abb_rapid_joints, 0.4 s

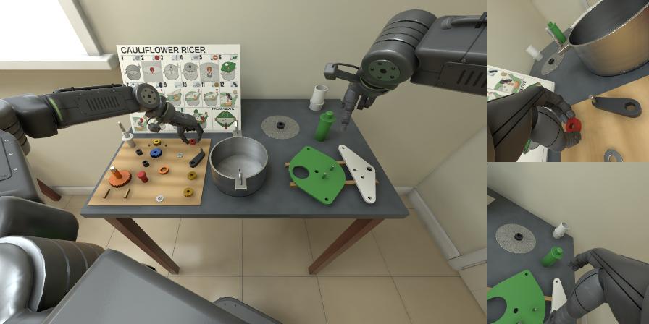R joints 120 22 -111 93 82 -67 74, 581 -36 223, 0 0 -100, 100 0 0, 81, tips 13 -11 103, 20 89 104, 5 90 105, -9 34 56, -18 32 50. L joints 105 75 -122 89 122 -43 -47, 518 396 42, 0 0 -100, -72 69 0, 20, tips 13 -24 104, 20 -56 105, 6 -57 105, -8 -33 51, -17 -33 47. Torso joints 684. Base. Head 23 49. Camera 126 33 502, 61 26 -75, 40 -92 0
T_ROB_R: MoveAbsJ [120.5,21.6,-111.1,92.9,82.2,-67.0,74.1], vmax, fine, tool0;
T_ROB_R: g_MoveTo 80.6;
T_ROB_R: Set_thumb [12.6,-10.6,103.2];
T_ROB_R: Set_index [19.8,88.9,104.3];
T_ROB_R: Set_middle [5.2,89.6,105.3];
T_ROB_R: Set_ring [-8.6,33.9,55.6];
T_ROB_R: Set_little [-18.2,32.5,50.5];
T_ROB_L: MoveAbsJ [105.1,74.7,-122.4,88.6,122.1,-42.9,-47.3], vmax, fine, tool0;
T_ROB_L: g_MoveTo 19.6;
T_ROB_L: Set_thumb [12.8,-24.0,104.2];
T_ROB_L: Set_index [19.6,-56.0,104.9];
T_ROB_L: Set_middle [5.5,-56.5,105.1];
T_ROB_L: Set_ring [-8.2,-33.5,51.4];
T_ROB_L: Set_little [-17.4,-32.8,46.5];
Set_torso [684.3];
Set_base [0.0,0.0,0.0];
Set_head [23.3,48.6];

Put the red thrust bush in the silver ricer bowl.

T_ROB_R: MoveAbsJ [120.5,21.6,-111.2,92.9,82.2,-67.0,74.0], vmax, fine, tool0;
T_ROB_R: Set_thumb [12.5,-10.3,103.3];
T_ROB_R: Set_index [19.9,89.0,104.3];
T_ROB_R: Set_middle [5.3,89.6,105.3];
T_ROB_R: Set_ring [-8.6,34.0,55.5];
T_ROB_R: Set_little [-18.1,32.3,50.7];
T_ROB_L: MoveAbsJ [116.1,76.3,-118.9,103.9,108.7,-50.4,-23.4], vmax, fine, tool0;
T_ROB_L: g_MoveTo 5.0;
T_ROB_L: Set_thumb [13.5,-34.3,101.6];
T_ROB_L: Set_index [18.8,-50.5,103.3];
T_ROB_L: Set_middle [5.3,-51.8,104.0];
T_ROB_L: Set_ring [-8.2,-33.5,49.4];
T_ROB_L: Set_little [-17.4,-32.8,44.5];
